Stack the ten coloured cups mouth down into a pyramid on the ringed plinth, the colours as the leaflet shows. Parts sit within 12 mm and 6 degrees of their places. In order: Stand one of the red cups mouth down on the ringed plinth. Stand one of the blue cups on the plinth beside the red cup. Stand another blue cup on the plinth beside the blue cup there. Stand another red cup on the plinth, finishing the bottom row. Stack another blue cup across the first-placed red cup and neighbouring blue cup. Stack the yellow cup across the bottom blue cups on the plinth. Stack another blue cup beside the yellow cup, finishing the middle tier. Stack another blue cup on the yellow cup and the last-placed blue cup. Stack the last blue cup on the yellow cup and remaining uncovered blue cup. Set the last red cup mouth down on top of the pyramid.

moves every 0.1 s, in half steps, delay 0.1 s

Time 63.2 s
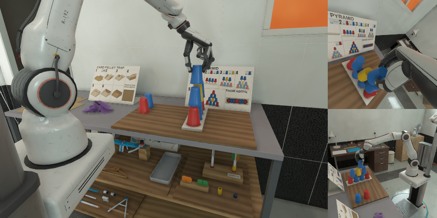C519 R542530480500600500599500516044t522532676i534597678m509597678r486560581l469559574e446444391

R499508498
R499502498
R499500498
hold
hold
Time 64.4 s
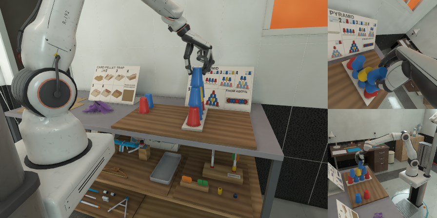C519 R542532480500600500599500516047t522530676i534598678m509598678r486560581l469559574e447445391

R499480498t500493500i500510500m500509500r500499503l500499502
R499470498t500488500i500514500m500514500r500498506l501497504
R499456498t500485500i500516499m500517499r500499505l500499503
R497448500t500487500i500513499m500514499l500499502
R493444503500498500500t500494500r500500503l500500502
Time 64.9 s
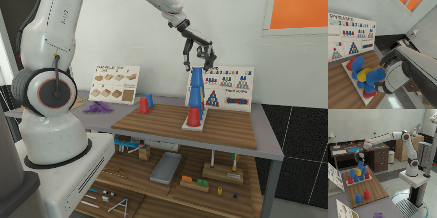C519 R542526480500600500599500515076t522517676i534614678m509614678r486558587l469556578e446444390

R485448510500494500500l501500502
R467468526500490500500r500500503l501500502
R450494540500486500500r500500503l500500502
R436520557500482500500r500500503l500500502
R428536564500480500500r500500503l500500502
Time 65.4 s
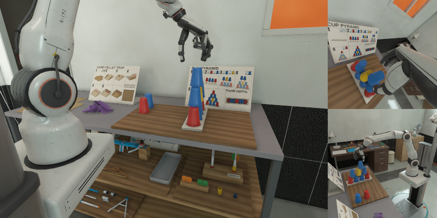C519 R535516485500600500597500522090t521511676i534622678m509622677r486558591l469556581e443444390

R425546563500478500500r500499502l501500502
R425548563501478502500
R425548563501478502500l501499502
R427550562501478502500
R425550563503478500500
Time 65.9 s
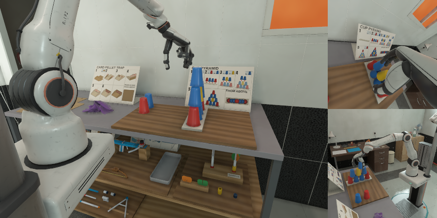C519 R516528503501600499591500541090t521511676i534622678m509622677r486557594l470556584e441445396

R427552562503480500500
R427552559501480502500
R430554559501478502500
R430556559504478502500
R430560559504480502500
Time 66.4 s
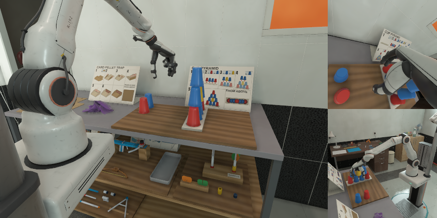C519 R496543521501600498581500559090t521511676i534622678m509622677r486557594l470555585e439449405

R431562558501480502500
R434562556501482502500
R441562551503482500500
R448558544503484500500
R461546534504488502500
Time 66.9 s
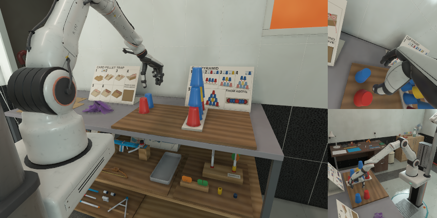C519 R478560537501600498569501573090t521511676i534622678m509622677r486557594l470555585e436456417

R472536523504492502500
R486518511
hold
R502496499
hold
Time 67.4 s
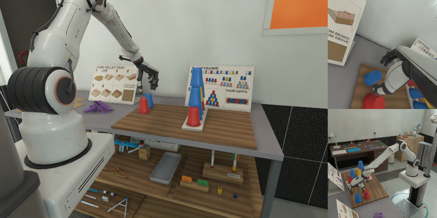C519 R472568543501600499564500577090t521511676i534622678m509622677r486557594l470555585e435460422

hold
hold
hold
R503498497
hold
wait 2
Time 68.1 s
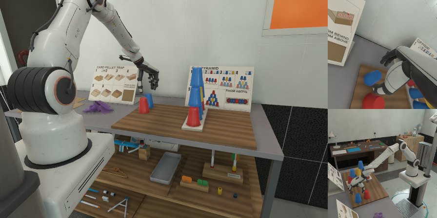C519 R472568542500600500564500577090t521511676i534622678m509622677r486557594l470555585e436460422

R502526499t500506500i500493500m499495500
R502552499t500512500i500488500m499489500
R502562499t500512500i500487500m500488500
R502548499t500511500i500488500m500489500
R500530497t500509500i500489500m500489500
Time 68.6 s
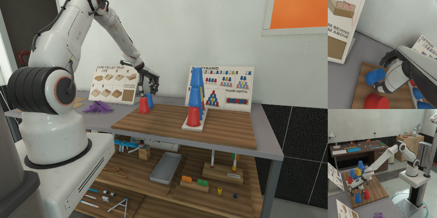C519 R472576543500600500564500577068t522521677i534610678m509612677r486557594l470555585e436464425

R500514497t500509500i500489500m500489500
Rt500509500i500496500m500490500
Rt500504500i500501500m500496500
Rt500500499i499499500m500501500
Rt500504499i499496500m500499499r500501497l500501497
R500498497m500498499r500500496l501500496
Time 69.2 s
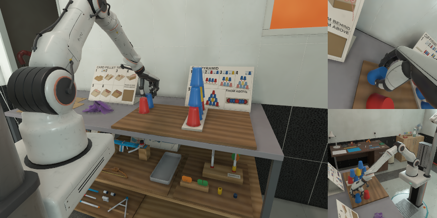C519 R472581543500600500564500577047t522531677i534600678m509599678r486557594l470555585e437465426

R502480496t500506499m500497499r500500496l501501496
R508458494500502500500i500496499m500496499r500500496l501501496
R521434488500506500500r500500496
R536420478500510500500r500500496l500500497
R552416468500514500500r499501496l500501497
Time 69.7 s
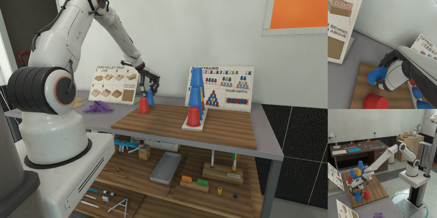C519 R474573541500600500566500575045t521531676i534597678m509598677r486557587l470557579e437462423

R561422461498516501500
R571430458498518501500m500498500r499501497l500501498
R574436455497520500500
R576438454499522498500r500502498l500501499
R576440454499522498500
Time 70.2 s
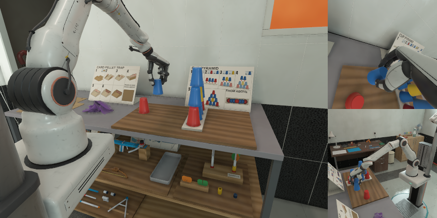C519 R491553531500600500577500564045t521532676i534597678m509598678r486558583l469558575e440455413

R578442453499522498500
R580444453500522500500
R579446451498522501500
R581446450497522500500
R582446452499522498500
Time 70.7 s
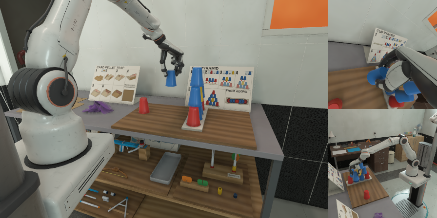C519 R512538519499600500588501547045t521532676i534597678m509598678r486559582l469559574e444451407

R582446452499522498500
R581448450499522498500
R579450451499522498500
R574460455499520498500
R568470460499518498500
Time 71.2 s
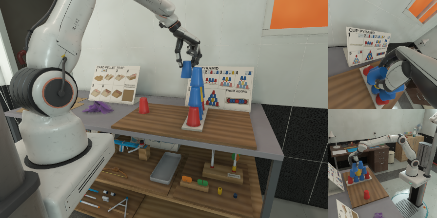C519 R534524506499600500596501528045t521532676i534597678m509598678r486559582l469559574e449451404

R553494467499516498500t501506500m500497499r500501500
R538516474499512498500
R520532484
R508538491499502498500
R500526497
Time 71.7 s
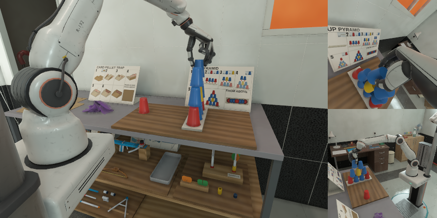C519 R547525498499600500599501516044t521532677i534597678m509598678r486560582l469559574e455454405

hold
hold
hold
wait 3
R496498498
hold
